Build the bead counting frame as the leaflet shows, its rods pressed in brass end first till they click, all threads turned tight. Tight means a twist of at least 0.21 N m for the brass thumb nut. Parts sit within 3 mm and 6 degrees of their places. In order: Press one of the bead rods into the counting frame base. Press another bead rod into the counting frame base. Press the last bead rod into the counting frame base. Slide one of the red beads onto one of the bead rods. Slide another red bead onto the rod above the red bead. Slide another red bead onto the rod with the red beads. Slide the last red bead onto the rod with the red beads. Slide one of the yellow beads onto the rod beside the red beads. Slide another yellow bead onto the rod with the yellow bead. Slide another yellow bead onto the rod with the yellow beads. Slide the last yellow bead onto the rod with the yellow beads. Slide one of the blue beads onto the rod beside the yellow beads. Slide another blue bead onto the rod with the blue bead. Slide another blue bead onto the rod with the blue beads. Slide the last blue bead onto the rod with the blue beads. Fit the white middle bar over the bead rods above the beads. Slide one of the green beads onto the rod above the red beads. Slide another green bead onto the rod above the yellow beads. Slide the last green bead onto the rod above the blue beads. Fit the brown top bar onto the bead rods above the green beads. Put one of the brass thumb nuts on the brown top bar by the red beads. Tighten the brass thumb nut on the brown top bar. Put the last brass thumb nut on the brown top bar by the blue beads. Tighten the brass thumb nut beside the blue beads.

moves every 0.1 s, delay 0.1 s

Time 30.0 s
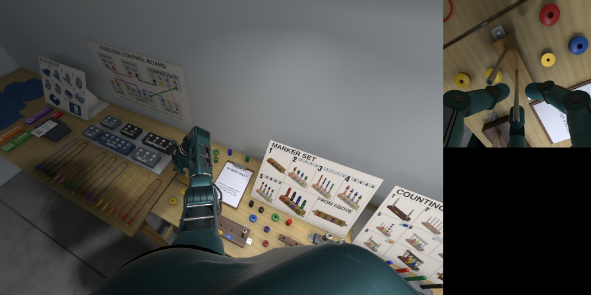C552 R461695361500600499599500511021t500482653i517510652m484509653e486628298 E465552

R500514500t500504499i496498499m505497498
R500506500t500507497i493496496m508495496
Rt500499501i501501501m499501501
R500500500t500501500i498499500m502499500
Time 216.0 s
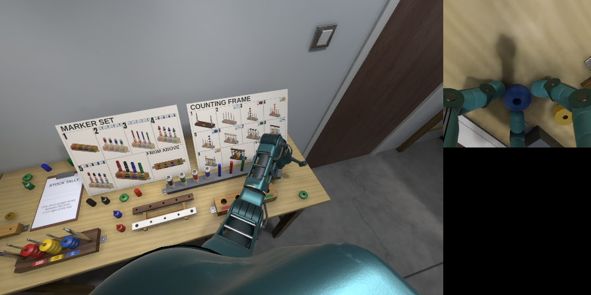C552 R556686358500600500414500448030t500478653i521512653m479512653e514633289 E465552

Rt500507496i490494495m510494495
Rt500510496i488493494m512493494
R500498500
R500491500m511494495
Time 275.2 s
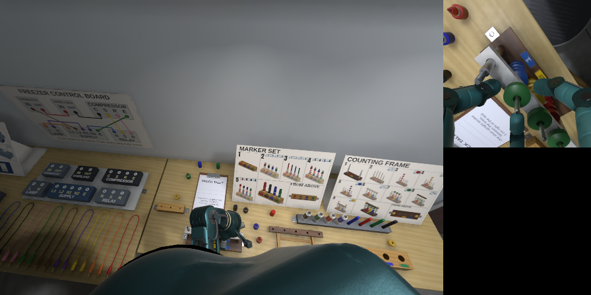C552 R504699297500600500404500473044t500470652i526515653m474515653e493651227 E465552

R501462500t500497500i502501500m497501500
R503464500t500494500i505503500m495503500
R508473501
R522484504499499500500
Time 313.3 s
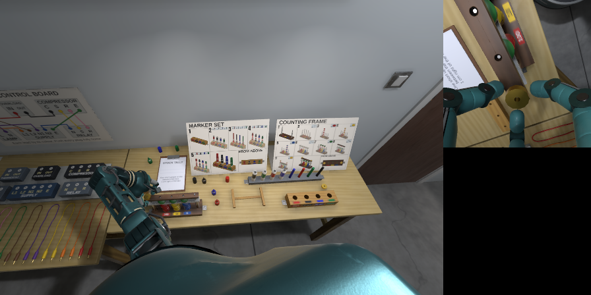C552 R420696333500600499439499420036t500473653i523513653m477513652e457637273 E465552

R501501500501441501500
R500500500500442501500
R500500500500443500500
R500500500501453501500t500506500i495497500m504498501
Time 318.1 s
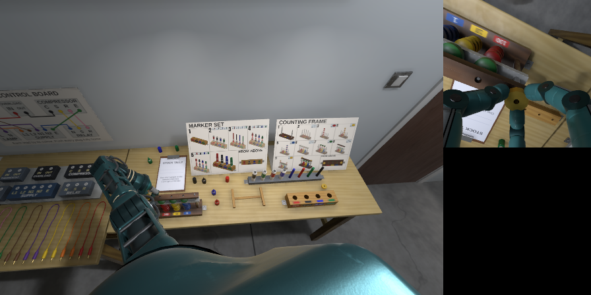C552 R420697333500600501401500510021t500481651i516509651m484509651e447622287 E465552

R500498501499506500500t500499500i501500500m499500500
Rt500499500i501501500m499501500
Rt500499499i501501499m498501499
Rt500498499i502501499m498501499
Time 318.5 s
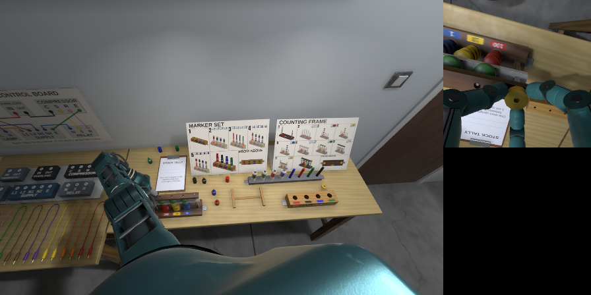C552 R420696333500600500402500521026t500479652i519511652m482510652e445616291 E465552

Rt500497499i502501499m497502500
R500500500500499500500t500498500m498501500
R500501500500481500500t500498501i503501501m498501501
R500501500500459500500t500498501m498501501
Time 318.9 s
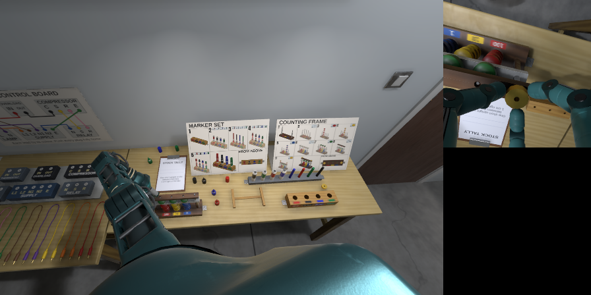C552 R420696333500600500402500518031t500476651i520512651m480512651e445616290 E465552

R500500499500446500500t500498501i502501501m498501501
R500499498500442500500
R501500499501441500500i501501500m499501500
R501501499501440500500t500499500
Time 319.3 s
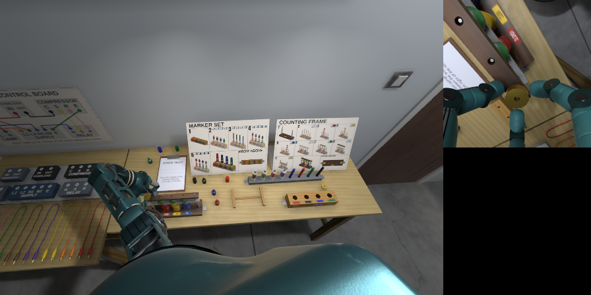C552 R420696333500600499419499442035t500474652i522513652m478513652e452631279 E465552

R501501500500440500500
R501500500500441500500
R500500500500442501500
R500500500500443501500
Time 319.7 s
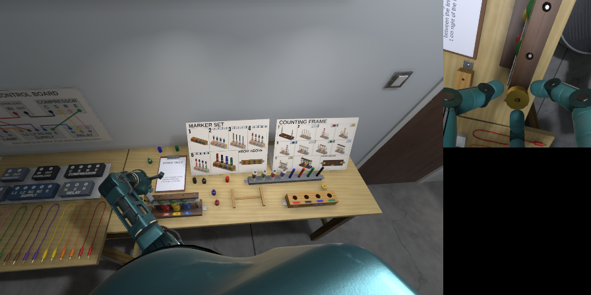C552 R420696333501600499505499400036t500473652i523513652m477513652e465643267 E465552

R500500500501458501500t500505500i496498500m504498500
R500500500501481501500
R500501500t500505500i496498500m504498500
Rt500502500m501499500
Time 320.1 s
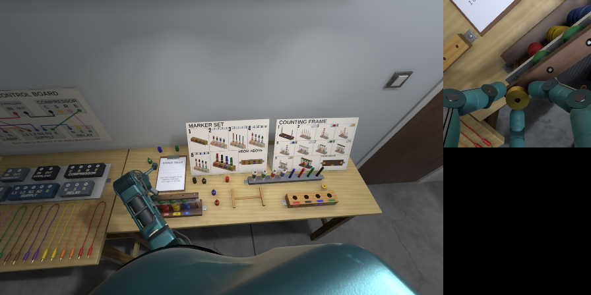C552 R420696333500600501542500409028t500478652i520511652m481511652e469645266 E465552

R500501500499514500500t500508497i490494496m510494496
R500500500499536500500t500516492i479488488m521488488
R499500500500550500500t500519490i476486485m524486485
R499499500500557500500t500515493i482489489m519489489
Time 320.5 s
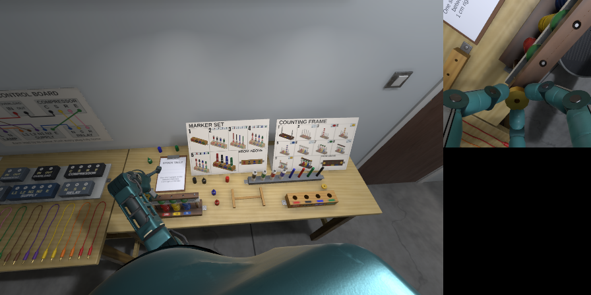C552 R420696332500600499509499400021t500481651i516509651m483510651e467644266 E465552

R499499500500559500500t500516492i480489488m520488488
R499499500501560500500
R499499500500560499500
R499499501499559499500
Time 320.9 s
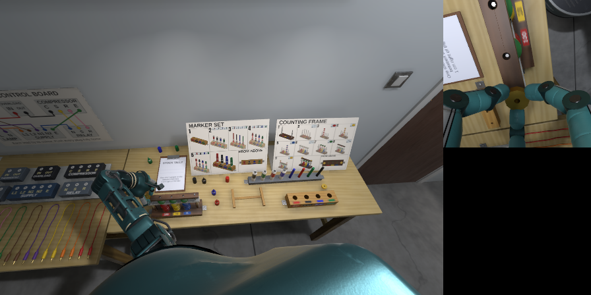C552 R420696333499600500429500430021t500481651i516509651m484509651e457637273 E465552

R499499501499559500500
R499499500500558500500
R500498500500548500500t500510496i488493494m512493494
R500498500499526500500t500502499i498499499m502499499
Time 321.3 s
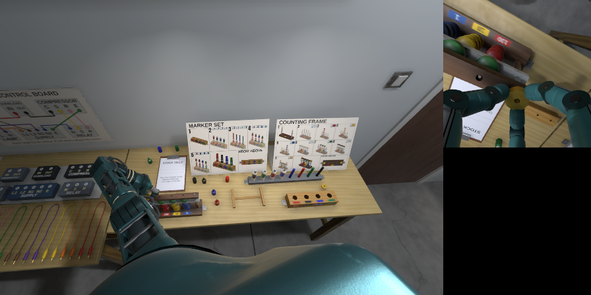C552 R420696333500600501400500507021t500481651i516509651m484509651e447622286 E465552

R500498500499509500500t500499500i501500500m499500500
Rt500499500i501501500m499501500
R500499500499492501500t500498500i501501500m499501500
R499500500499471501500i501501500m498501500
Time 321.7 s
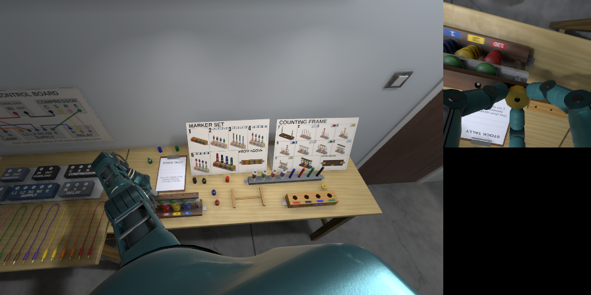C552 R420696333500600500402500517026t500479652i519511652m482510652e445617290 E465552

R499501500500453500500t500497499i502501499
R500501499500444500500i502501499
R500500498500441500500
R501500498500441500500t500499501m498501500
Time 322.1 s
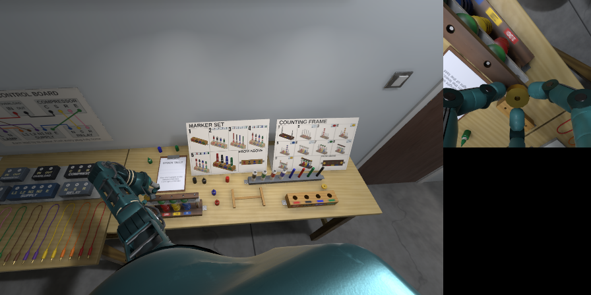C552 R420696333500600499418499443030t500476651i521512651m480511652e453632277 E465552

R501500499501441500500t500499501i502501501m498501500
R501501500501440500500t500498501m497501500
R501501500500440500500i502501501
R500500500500442500500
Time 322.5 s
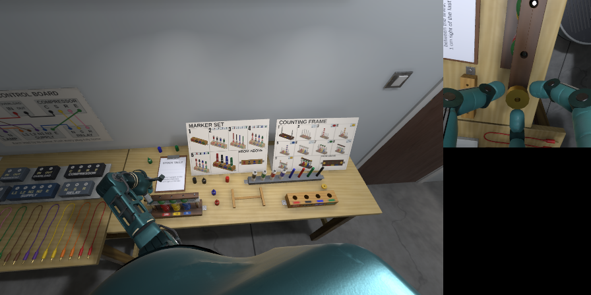C552 R420696333501600499482500402034t500475652i522513652m478513652e461641269 E465552

R500500500500447501500t500502501i499499501m501499501
R500500501500468501500t500504501i497498501m503498501
R500501501500489501500t500504500i496498500
R500501500500498501500t500505500i495497500m505497500
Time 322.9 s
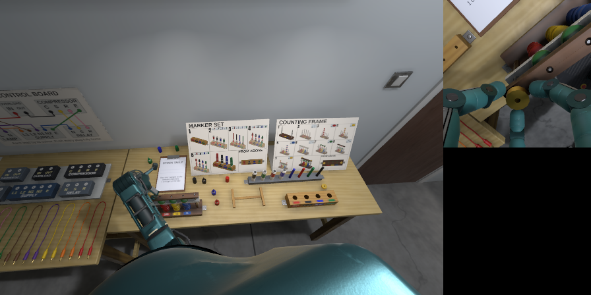C552 R420696333501600500542500409031t500477653i521512653m479512653e469644266 E465552

R500500499500503501500t500508497i491495496m509495496
R500500499500523500500t500502500i498499500m502499500
R500500499499543500500t500504498i494497497m506497497
R500500499500554500500t500507497i491495496m509495496
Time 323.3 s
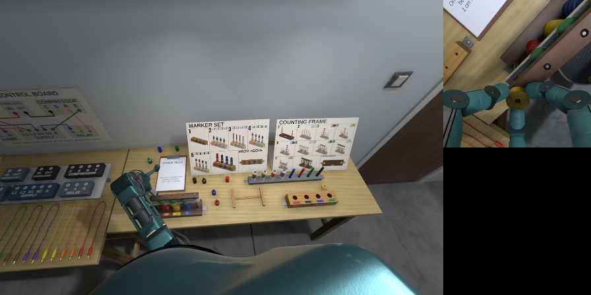C552 R420696333500600499511499401024t500480652i518510652m482510652e467644267 E465552

R499500500500558499500t500509496i489493494m511493494
R499500500500560499500t500509496
R499499500500560500500i488493494m511494495
R499499500500560500500t500509496m511493495
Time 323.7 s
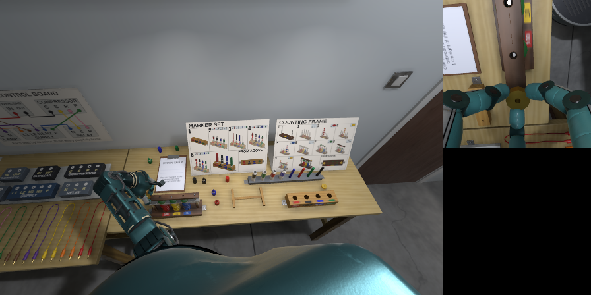C552 R420696333499600500431499428022t500481652i517510652m484509652e456636274 E465552

R499499500500560499500t500510495i487492493m512493494
R499499500499559499500t500510496i487492494
R499499500499557500500t500509496i489493494m510494495
R499498500499540500500t500504499i495497498m504497498
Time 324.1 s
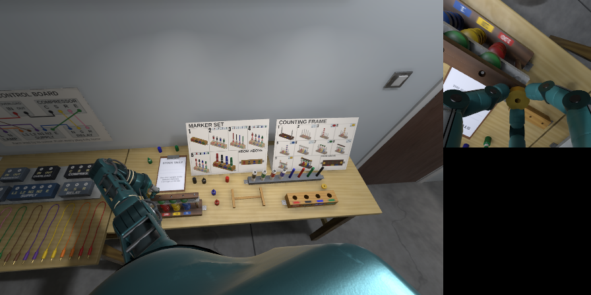C552 R420696333500600501400500496021t500481652i517510652m484509652e448625284 E465552

R499498500499518500500t500499500i501500500m499500500
hold
R499499500t500499500i501501500m499501500
Rt500499500i502501500m498501500
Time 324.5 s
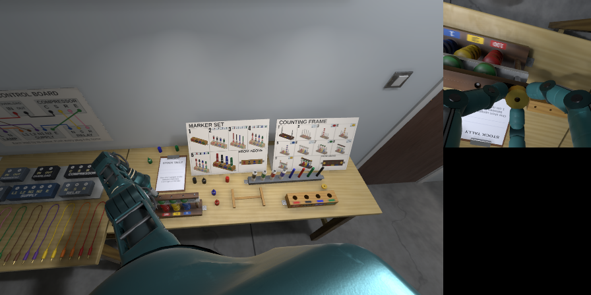C552 R420696333500600500402500522025t500478652i518511652m483510652e445617290 E465552

Rt500497500i503502500m497502500
Rt500495499i504502500m495503500
R500500500500495500500
R500500500500474500500t500498500
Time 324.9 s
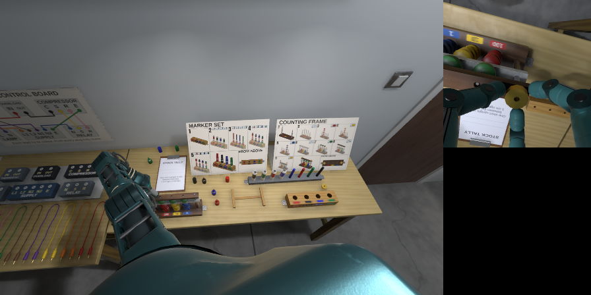C552 R420696333500600500402500521033t500474652i522512652m479512652e445616290 E465552

R500501499500454500500
R500500498500444500500
R500500499501441500500
R501500499501441500500
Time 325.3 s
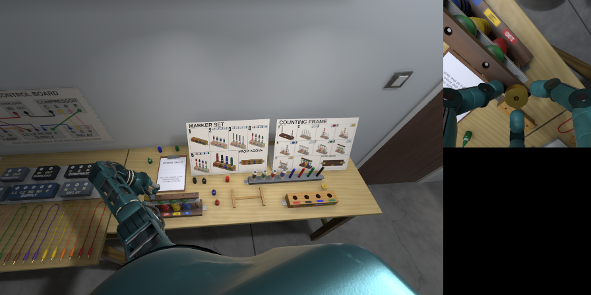C552 R420696333499600499411499455036t500473652i523513652m477513652e450628281 E465552

R501500499501441499500
R501500500500440500500
R501501500500440500500
R501501500500442501500
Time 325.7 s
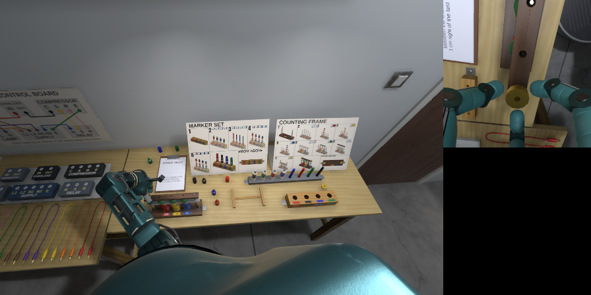C552 R420696332501600499491499400036t500473652i523513652m477513652e464642268 E465552

R501500500500446501500t500502500i498499500m501499500
R500500501501465501500t500504500i496498500m504498500
R500500501501487501500t500504500
Rt500504500i496498500m504498500
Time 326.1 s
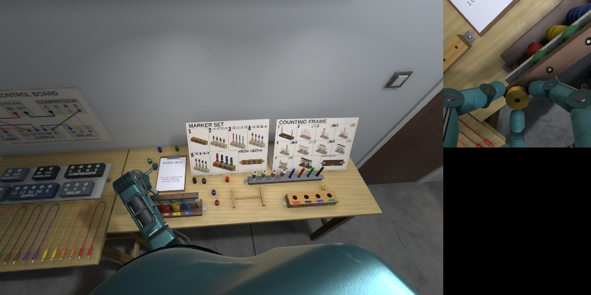C552 R420696333500600500542500409031t500476652i520512652m479512652e469645266 E465552

R500501499499502500500t500501500i499500500m501500500
R500501499499520500500t500507497i491495496m509495496
R500500499500541500500t500515493i480489489m519489490
R499500500500554500500t500522489i473484482m526485483
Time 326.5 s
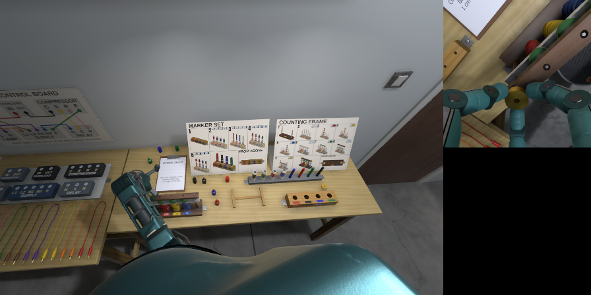C552 R420696332500600499513499401022t500480651i516509651m483510651e467644266 E465552

R498499501500558500500t500520490i475485484
R498499501500559500500i476486485m523486485
R498499501501560499500t500517491i478487486m522487486
R498499501500560499500m521488487
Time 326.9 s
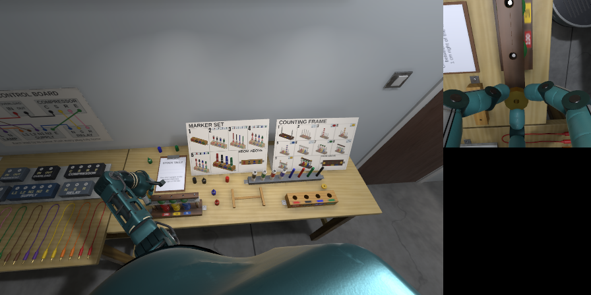C552 R420697333499600499441499419020t500481651i516509651m484509651e459639271 E465552

R499499501500560500500t500516492i479488487
R499499502500559500500m520488488
R499498502499558499500t500515493i480489489m519489489
R500498501499543499500t500507497i490494495m509495495
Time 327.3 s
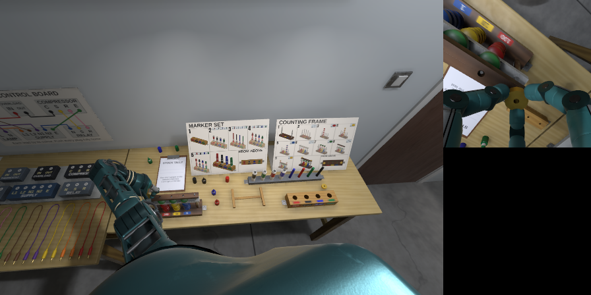C552 R420697333499600501400500493021t500481651i516509651m484509651e448626283 E465552

R500498501499520500500t500500499i499500500m500500501
Rt500499500i501500500m499500500
Rt500499500i501501500m499501500
R500499501500486500500t500499499i501501499m498501499
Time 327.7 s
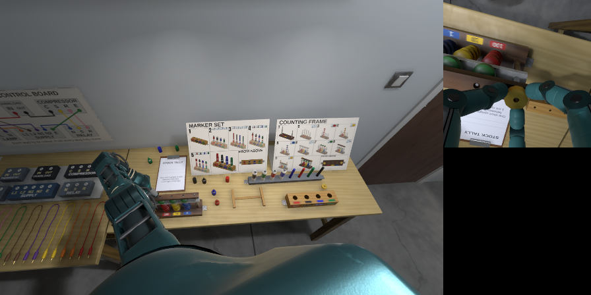C552 R420696333500600500402500522025t500479652i518510652m483510652e445616290 E465552

R500500501500464500500t500498499i502501499m497502499
R500501500500449500500t500498499i502501499
R500500499500443500500m498501500
R501500498500442500500t500499501i502501501m499501501
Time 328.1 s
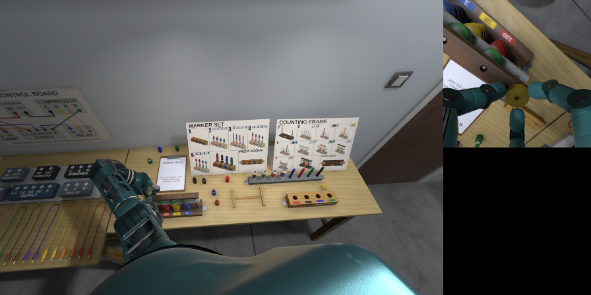C552 R420696333499600500406499466030t500476651i520512651m480512651e449626283 E465552

R501500498500441500500t500498501i502501501m498501501
R501501499501441500500
R501501500501440500500m498501501
R500501500500441500500t500499501i501501501
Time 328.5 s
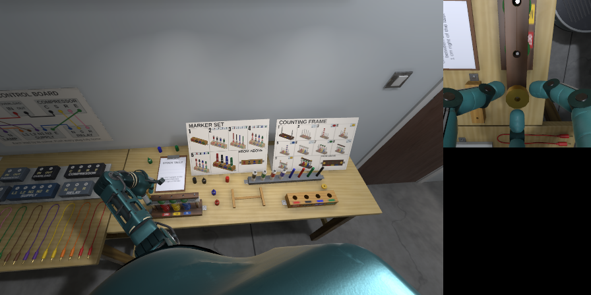C552 R420696333500600499466500406034t500475652i522513652m478513652e459639271 E465552

R500500500500443501500
R500500500500452501500t500503500i497498500m503498500
R500500501501474501500t500505500i495497500m504498500
R500500501500492501500t500505500m504498500
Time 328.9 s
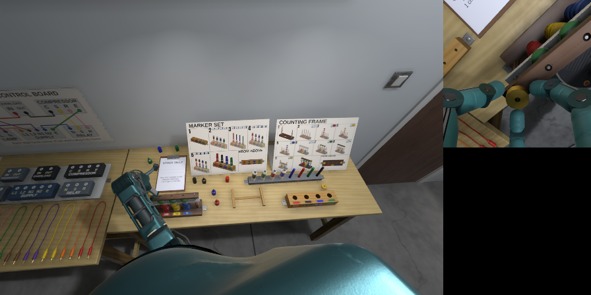C552 R420696333500600501541500409030t500477652i520512653m479512652e469645266 E465552

Rt500504500i497498500m504498500
R500500499499509500500t500504498i493496497m507496497
R500501499500529500500t500511495i484491491m515491492
R500501500500547500500
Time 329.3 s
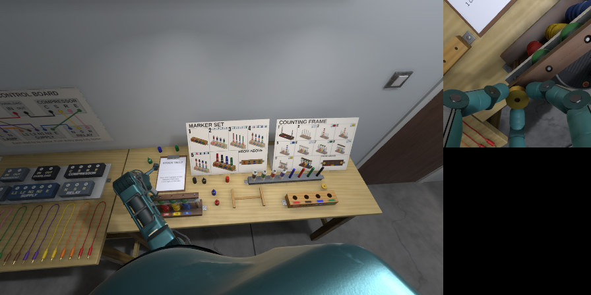C552 R420696333500600500532500405023t500480652i517510652m482510652e469644266 E465552

R499500500500556500500t500511495i485491492m515491492
R499499500500559500500t500514493i482490489m518489489
R499499501500559500500t500515493i481489489m519489489
R499499501500559499500
